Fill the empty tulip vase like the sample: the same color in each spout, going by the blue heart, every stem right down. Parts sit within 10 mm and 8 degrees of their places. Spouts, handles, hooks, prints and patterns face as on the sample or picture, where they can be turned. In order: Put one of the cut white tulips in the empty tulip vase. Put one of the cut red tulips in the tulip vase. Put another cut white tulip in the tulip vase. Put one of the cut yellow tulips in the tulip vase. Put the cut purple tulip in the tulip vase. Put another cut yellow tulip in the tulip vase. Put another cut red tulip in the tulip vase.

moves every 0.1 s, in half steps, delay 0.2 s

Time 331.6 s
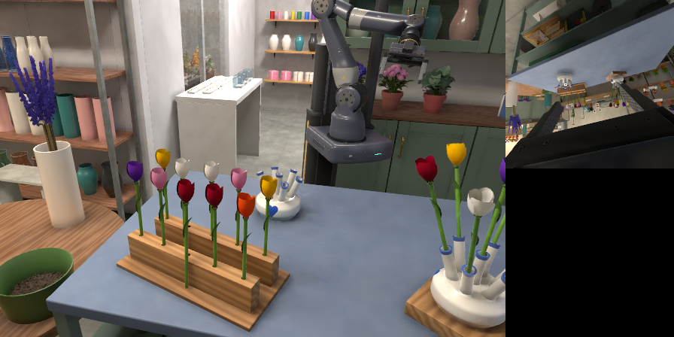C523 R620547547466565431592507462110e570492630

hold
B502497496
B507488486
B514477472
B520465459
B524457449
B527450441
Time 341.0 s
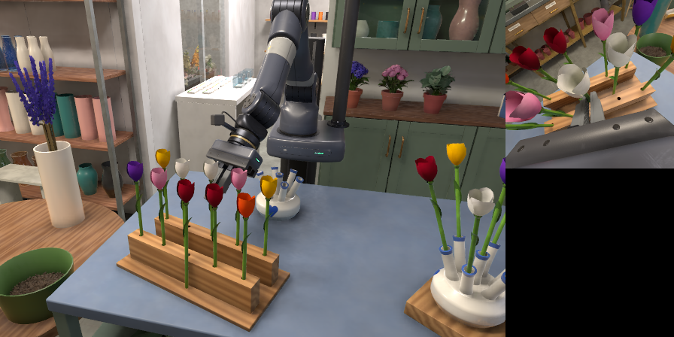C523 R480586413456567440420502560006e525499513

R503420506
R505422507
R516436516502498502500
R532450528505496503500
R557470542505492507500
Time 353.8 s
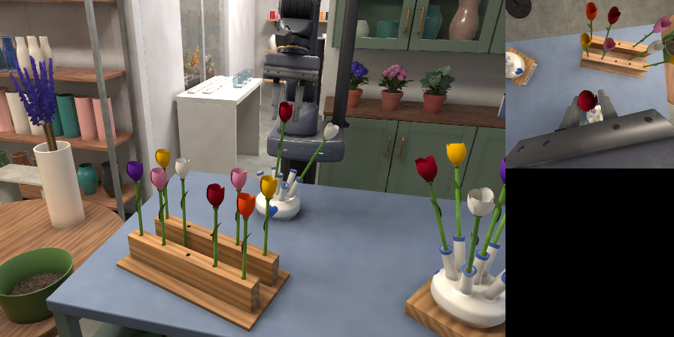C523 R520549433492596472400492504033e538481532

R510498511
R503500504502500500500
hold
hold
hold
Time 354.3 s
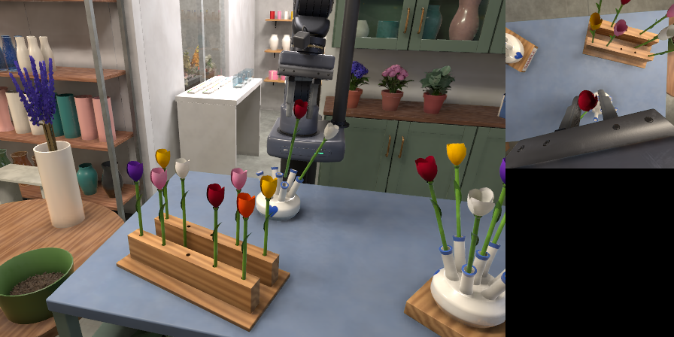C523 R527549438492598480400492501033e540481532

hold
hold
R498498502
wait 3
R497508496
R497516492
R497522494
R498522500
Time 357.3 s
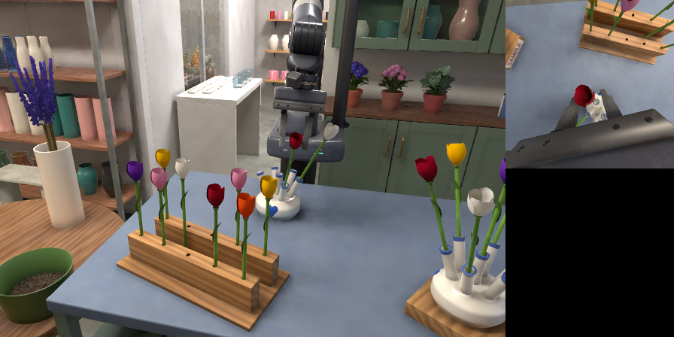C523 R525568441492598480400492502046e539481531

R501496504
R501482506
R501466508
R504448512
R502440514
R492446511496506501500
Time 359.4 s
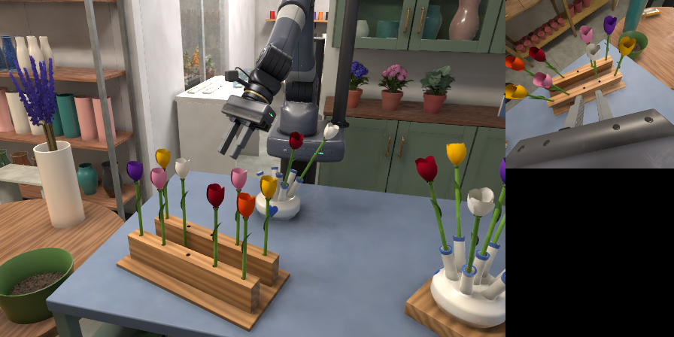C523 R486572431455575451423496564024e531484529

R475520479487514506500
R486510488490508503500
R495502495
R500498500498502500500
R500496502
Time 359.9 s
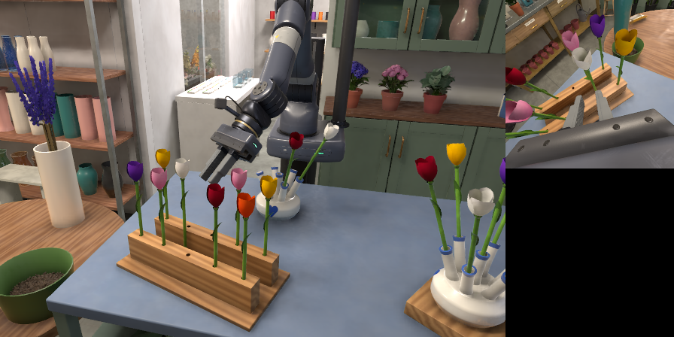C523 R477582424444565449435503576024e528493518

hold
R498500502
R490504499
R479508497502500500500
R466514489
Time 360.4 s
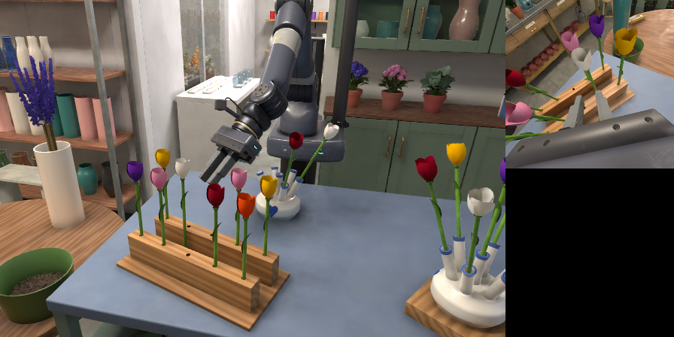C523 R477582423443565449436504577024e528493518

R459518482
R460520475
R466516477
R475512483500500500500
R484506490
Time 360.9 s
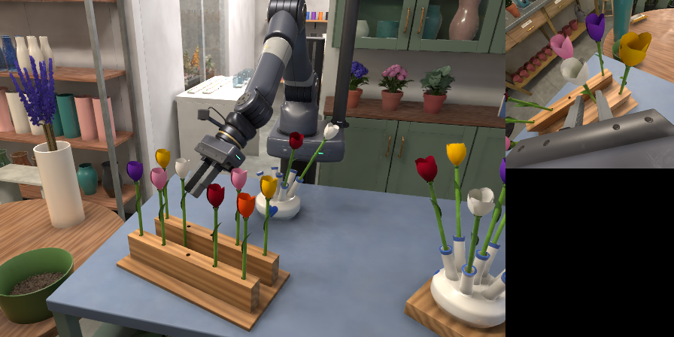C523 R468587418443565450436503577024e523499513

R493500497
R498498500
hold
R500500502500500500484
hold
hold
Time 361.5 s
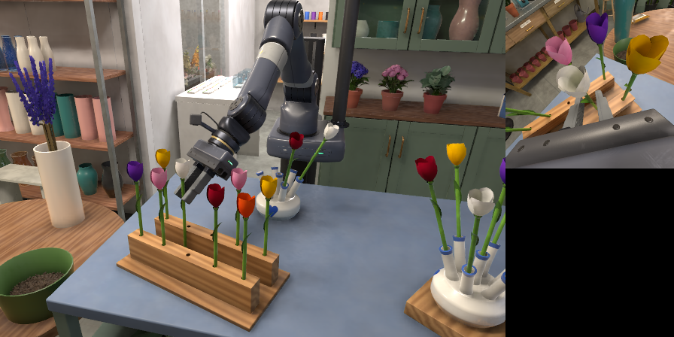C523 R465588416443565450436503577024e521503511

hold
hold
hold
R501484504
R501466504
R501444506
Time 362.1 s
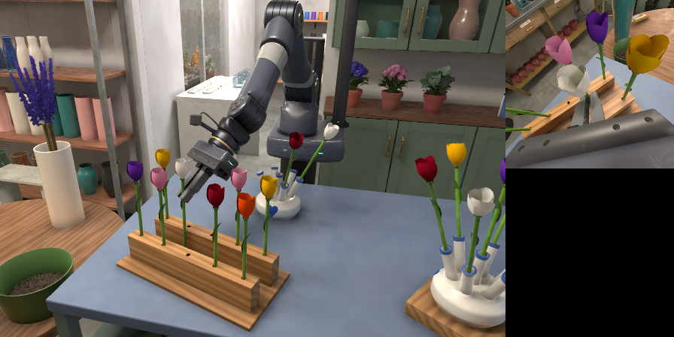C523 R465588416443565450436503577007e521503511

R503430506
R503424506
R503424508
R507436517500502498500
R514448528499502494500
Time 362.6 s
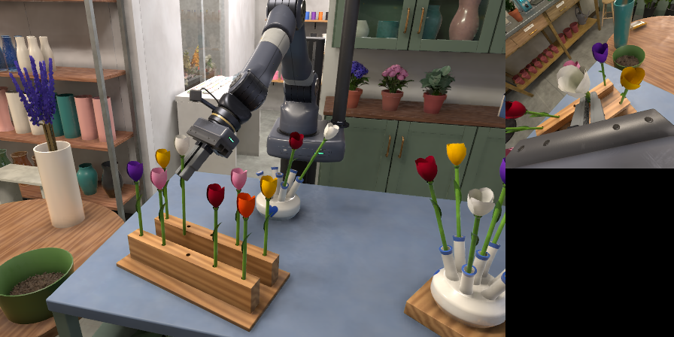C523 R465574417443565450436503577007e523496516

R525468549499504490500
R534484568500508486500
R542492583499508482500
R548492592497508480500
R547494598497510480500
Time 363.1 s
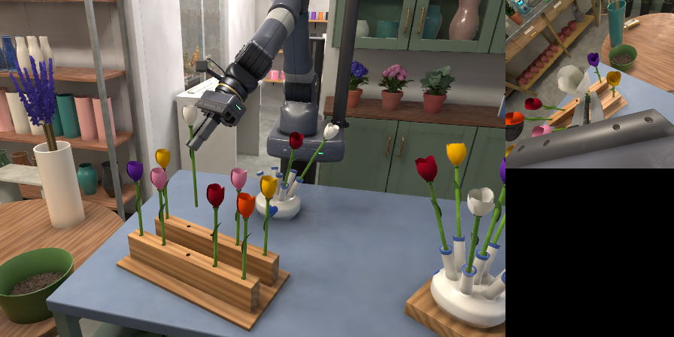C523 R471562427446569452439508579007e527486527

R543498601499508482500
R541500599500508484500
R543498601500508484500
R547496598499508482500
R546496594500508484500
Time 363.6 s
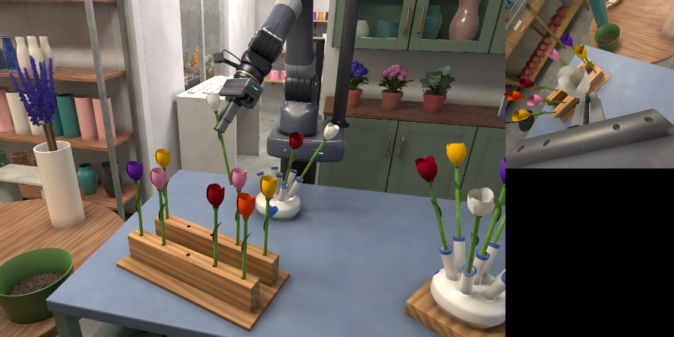C523 R483562453455576454447519583007e534474548

R540498583500506486500
R532498566498504488500
R523498545499504490500
R514498528
R506500513
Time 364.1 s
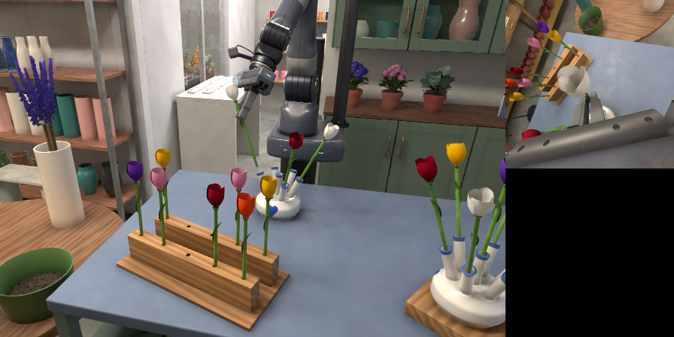C523 R494561476463581455456527585006e541468569

R501500504
hold
hold
hold
hold
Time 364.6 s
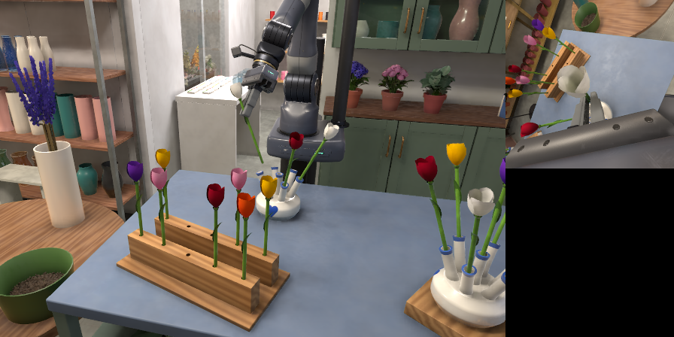C523 R496561480464582455457528586006e542468573

hold
R500500498
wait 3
R493506497
R487516492
R486522488
R493524491498500502500
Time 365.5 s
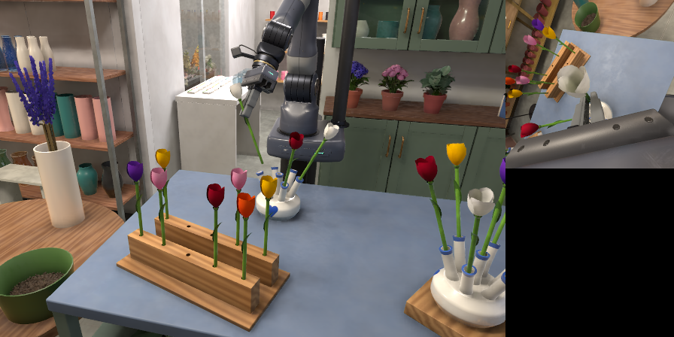C523 R496561479464582455457528586006e542468572

R499524494
R505524495
R510528497
R512534496
R516538496
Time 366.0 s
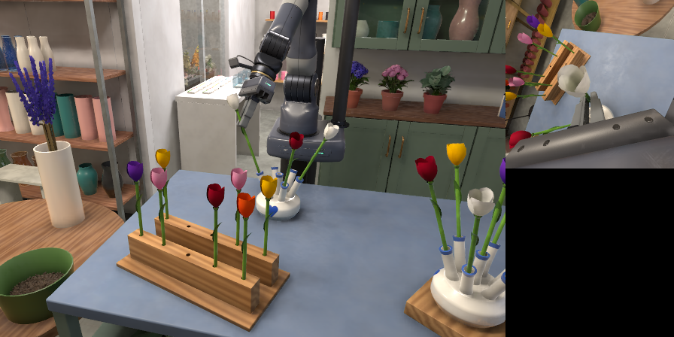C523 R494568477463581455457528586007e539469565

R516540496
R514536496
R510526497
R506512499
hold
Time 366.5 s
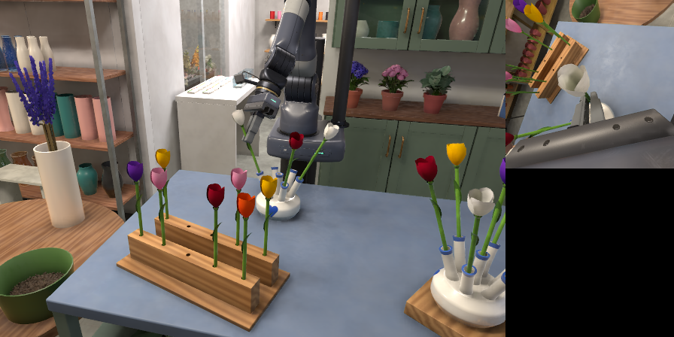C523 R498578475463582455457528586006e538470558

hold
hold
R498500500500500500521
hold
hold
hold
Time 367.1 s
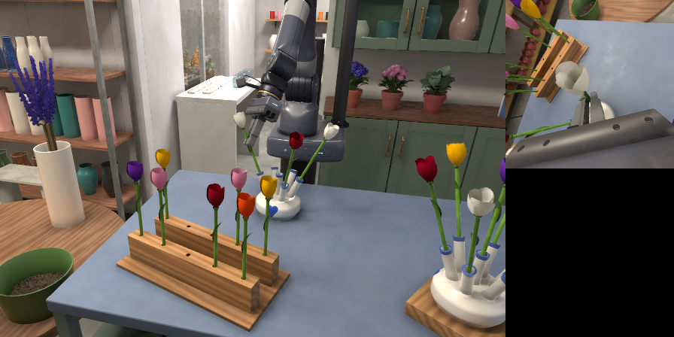C523 R499580475463581455457528586008e538471557

hold
hold
R505494505
R514484512
R523476519
R529468518
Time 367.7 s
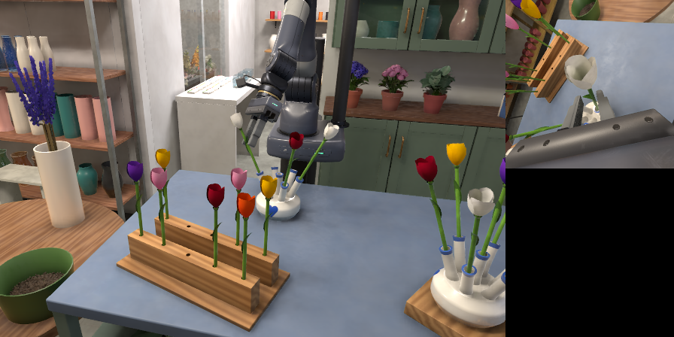C523 R499579475463581455457528586028e538471557

R525468502500500502500
R512476474503500504500
R495484440503500508500
R479488414504500512500
R462494406504500516500
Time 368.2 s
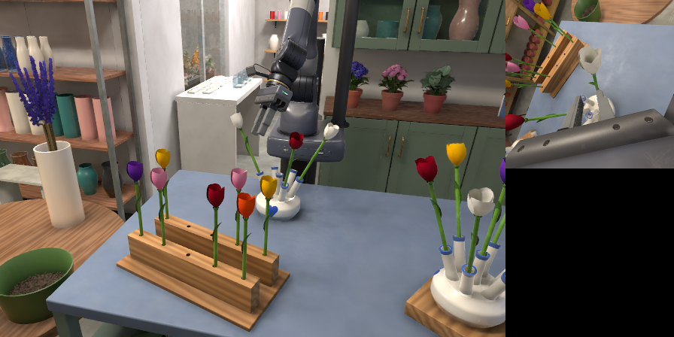C523 R505572476462581455456527586028e541469564

R446504407503500520500
R431512417503500522500
R418518425505498523500
R412524434505498523500
R410528438503500522500
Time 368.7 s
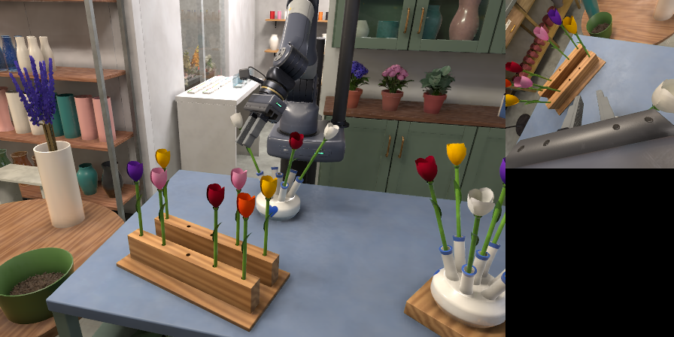C523 R494572452450576459453516587028e537476541

R418530447503500518500
R427528458502498514500
R443522472501498510500
R463514485
R479508495
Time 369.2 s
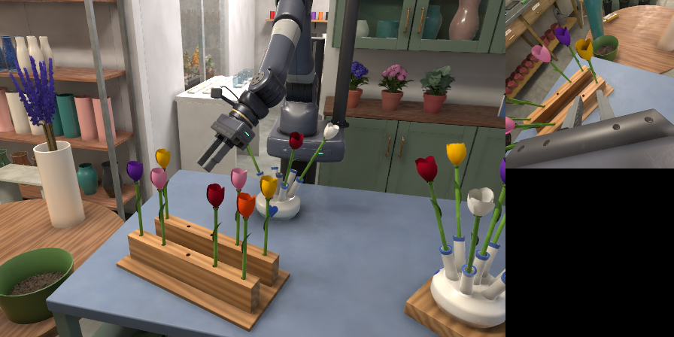C523 R471580436438568462451504587028e528489523

R492502499
hold
hold
hold
hold
R501498504
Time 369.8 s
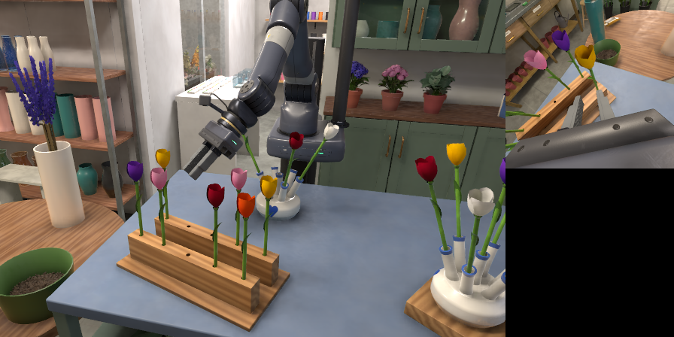C523 R466582433437567461450503587028e525492520

hold
R503498504
hold
R500498502
hold
R494500503
R484506504
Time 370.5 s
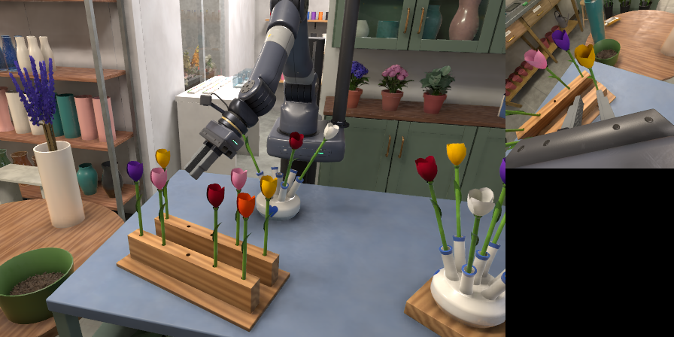C523 R467582433437567461450503587028e525492520

R472512502
R457518498500500502500
R452520491
R458520486
R467514485
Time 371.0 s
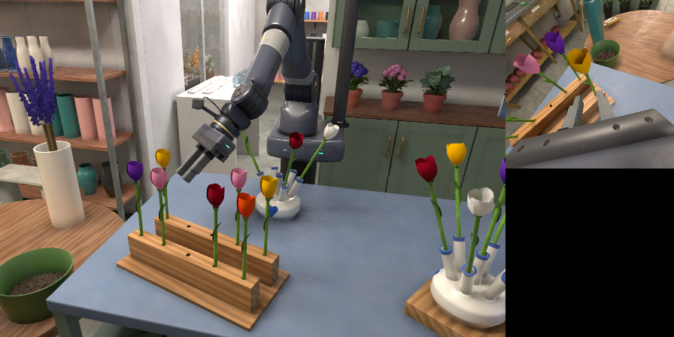C523 R461585433436567462450502587028e522495518

R478510489
R487504496
hold
hold
R500498502500500500480
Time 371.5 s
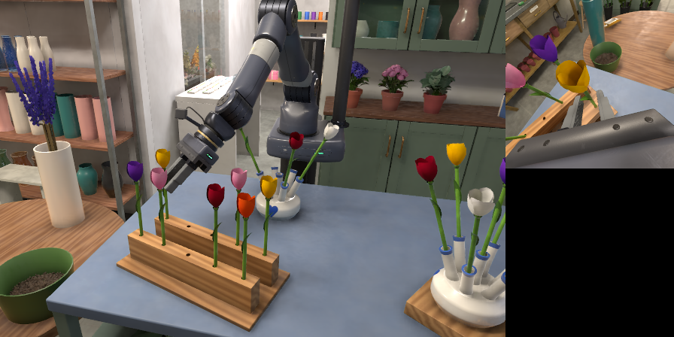C523 R453589429436567462450502587028e517500515

hold
hold
hold
hold
hold
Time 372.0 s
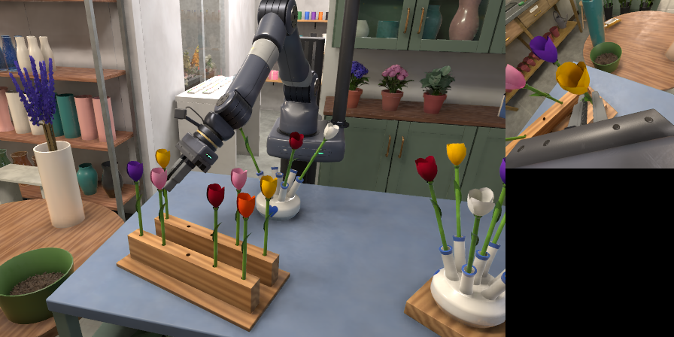C523 R453589429436567462450502587008e517500515

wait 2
R500484502
R501464504
R503442504
R503426506
R503420506
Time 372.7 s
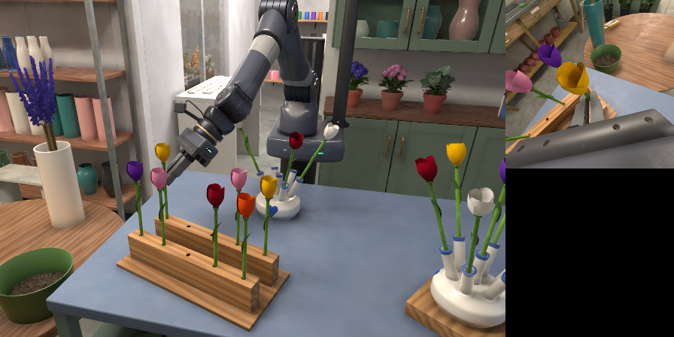C523 R453584430436567462450502587006e518499516

R505424507500500498500
R516438512501500496500
R531452518503498495500
R555470528509496491500
R578480539512494486500
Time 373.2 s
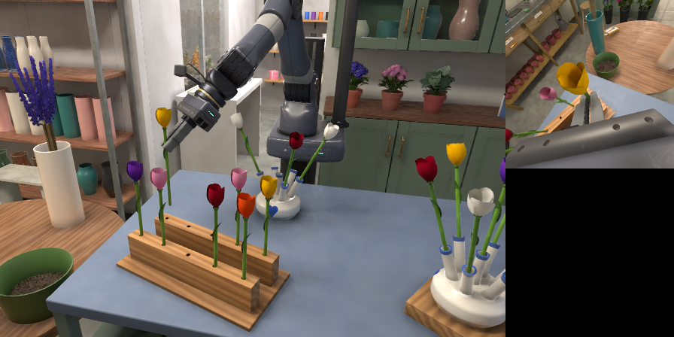C523 R455565431437568462450502586006e521490524

R595484545514492482500
R604486546515492480500
R608492545519490477500
R605496543519490477500
R595500543517490477500
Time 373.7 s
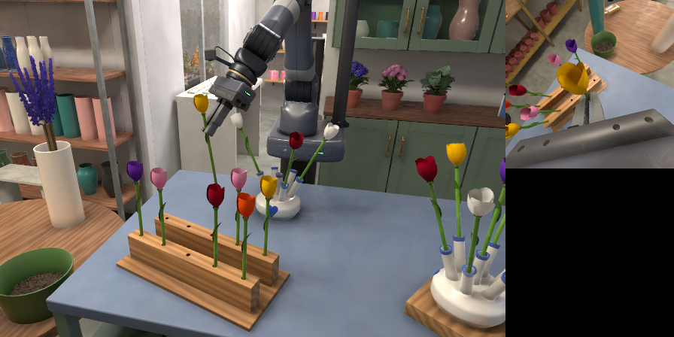C523 R479560442451580467444500583006e530481534

R576502539514492482500
R553502529510494486500
R531500518507498491500
R513500508
R505500503
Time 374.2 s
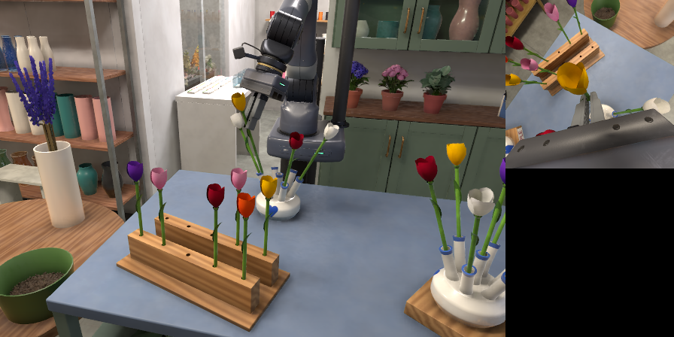C523 R499560451467591475438499578006e536476542

hold
hold
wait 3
R496500503
hold
hold
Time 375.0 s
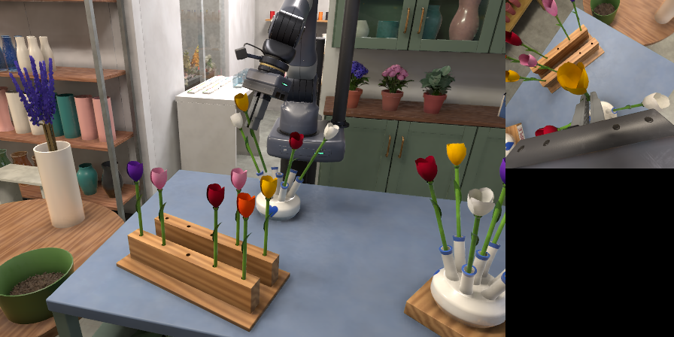C523 R501560452468591475438499579006e537476542

R500498500
hold
R498504500
R492512497502500500500
R489520496
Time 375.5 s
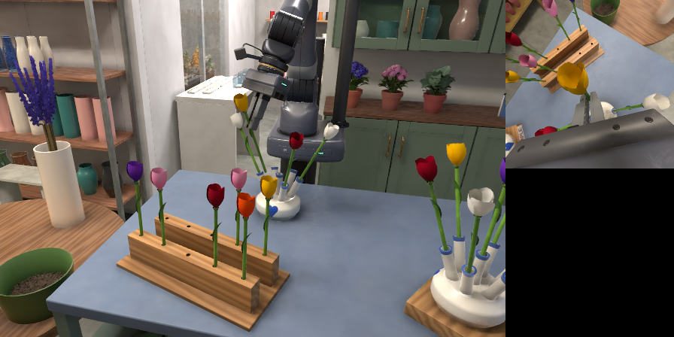C523 R500560451468591475438499579006e536476542

R491524495
R496524501
R501524506
R505528507
R509530509
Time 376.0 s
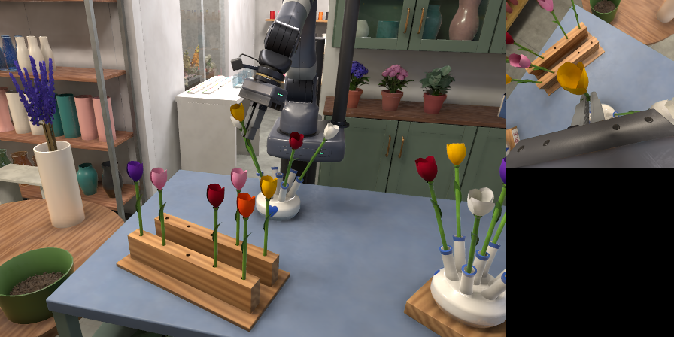C523 R498566450468592476438498579006e535478539

R512534512
R514540514
R512538512
R509530509
R505518507
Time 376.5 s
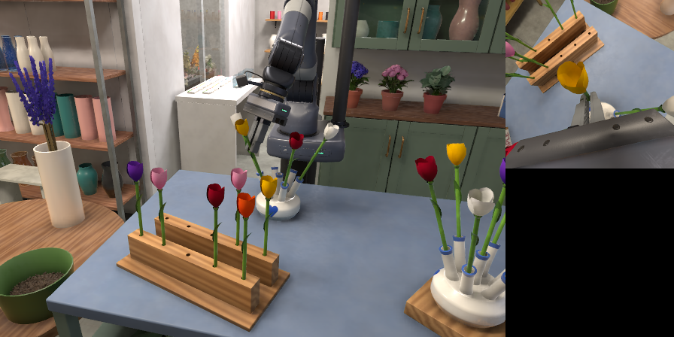C523 R501576453468592476438498579006e535478537

hold
hold
R500500502
hold
R500500502502500500521
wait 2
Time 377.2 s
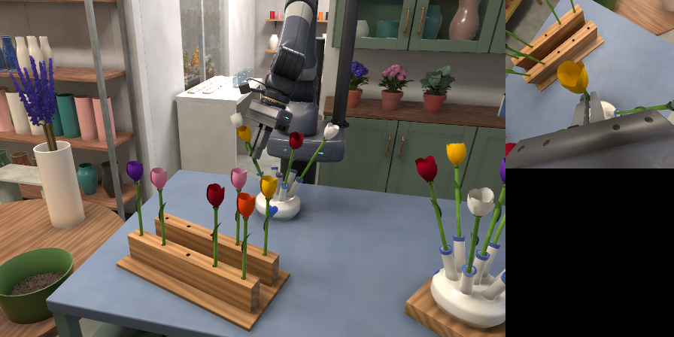C523 R502579454468592476438499579006e536479536

hold
hold
hold
R503494506
R512482510
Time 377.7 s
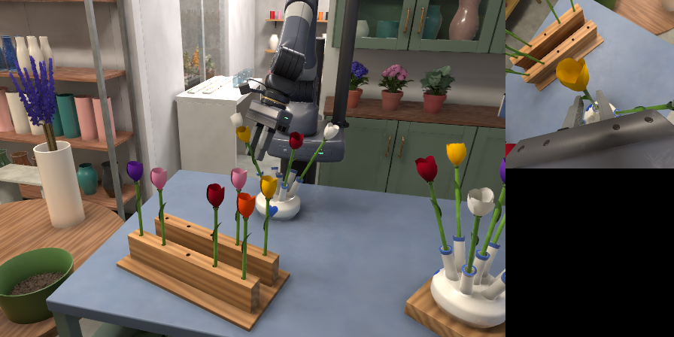C523 R503580454468592477438498579027e536479536

R519466517
R522450527
R507440533
R479436535498498500500
R447438528496498503500
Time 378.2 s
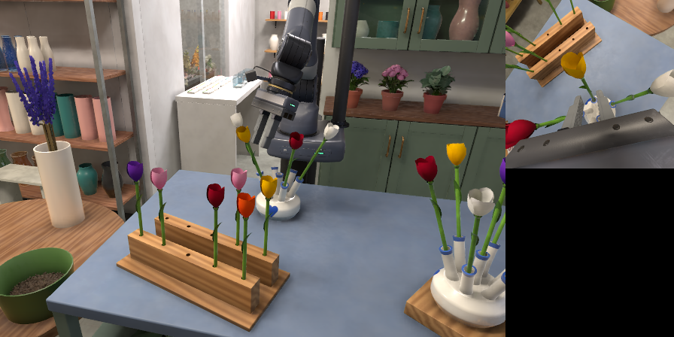C523 R506571458468592477438498578027e538476542

R423442515495496507500
R407458497491494509500
R398478478488492512500
R397498460486492514500
R402512450484490514500
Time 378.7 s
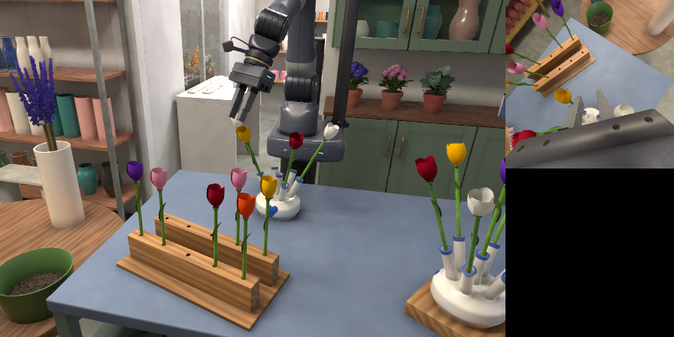C523 R488557461464588470435499576027e536472552

R407524445484490514500
R410530440484490516500
R420536435484490516500
R429542429484490514500
R443550425486492512500
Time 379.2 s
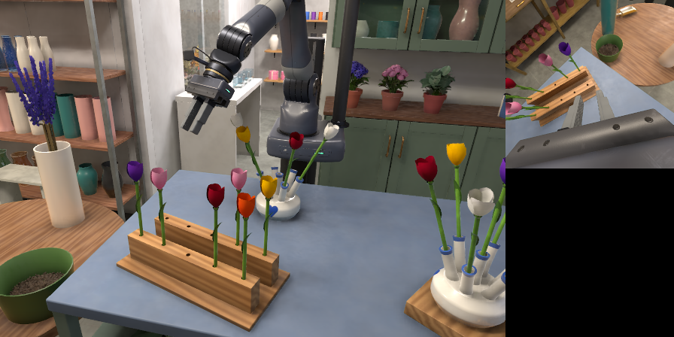C523 R462562447456578455428500570027e525478541

R458560421486492512500
R481560428489494510500
R505556439493496505500
R515546453496498503500
R516528473
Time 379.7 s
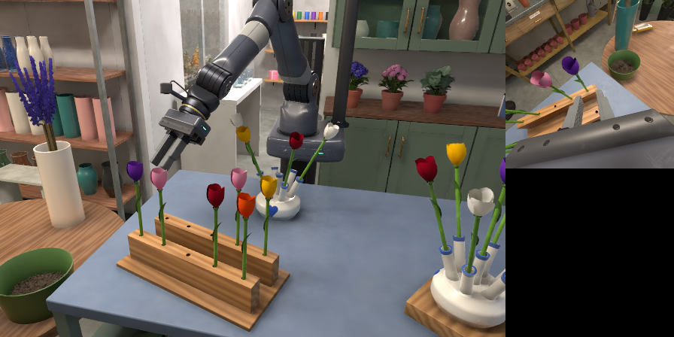C523 R451577427452568444424500565027e514492524

R510514488
R506504497
R502500500
hold
hold
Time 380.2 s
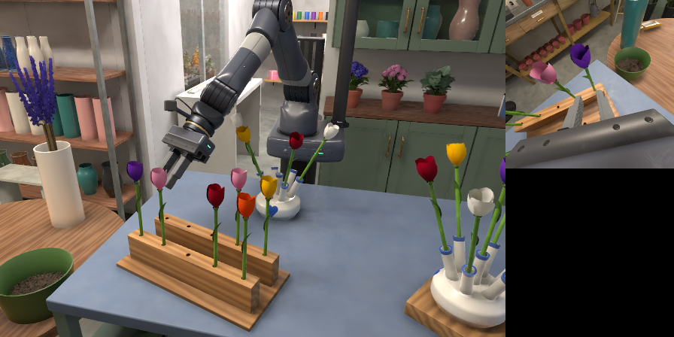C523 R453583421452567443424500565027e514498518

hold
hold
R503498504
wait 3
R492502497
R480504491498500500500
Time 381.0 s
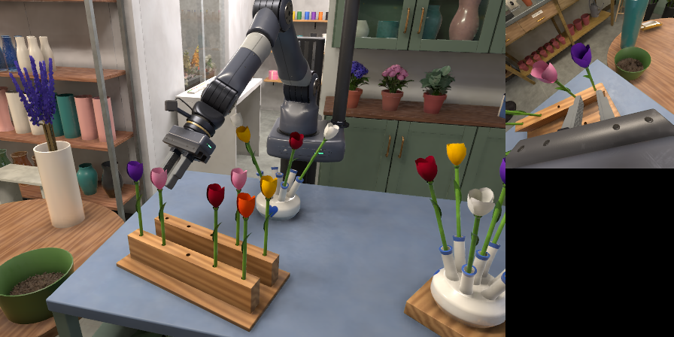C523 R454583421452567443424500565027e514498518

R469512480
R464516473
R465518471
R472514472
R479512479
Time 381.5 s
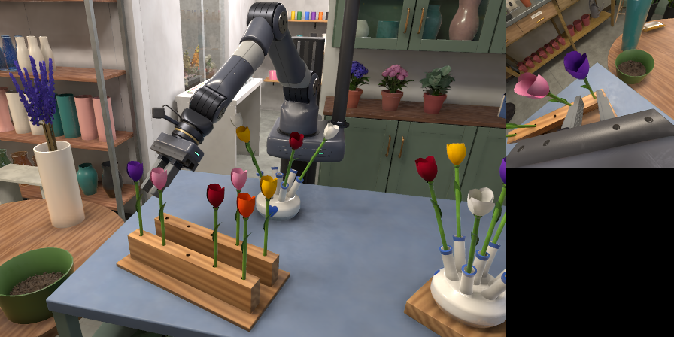C523 R447586416452566443424501565027e510504515

R488506488
R495500497
R500498500
hold
R500498502500500500481
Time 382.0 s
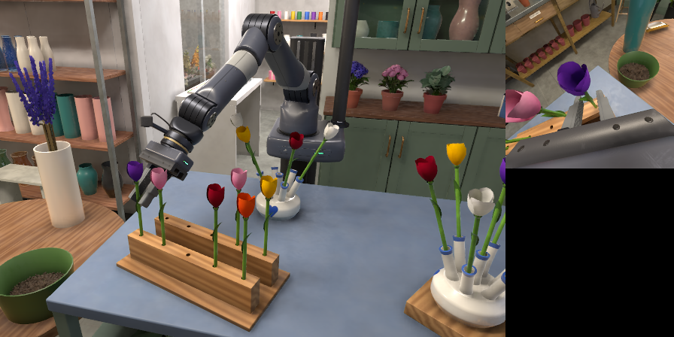C523 R443588411452566443424501565027e507511511

hold
hold
hold
hold
hold
hold
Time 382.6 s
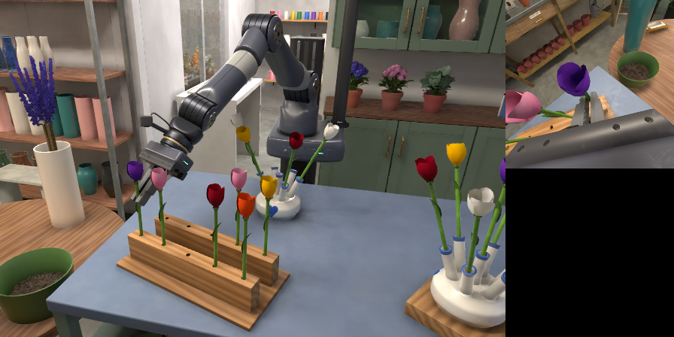C523 R443588411452566443424501565007e507511511

hold
R500482502
R500464502
R503442504
R503430506
R503420506
R505424509
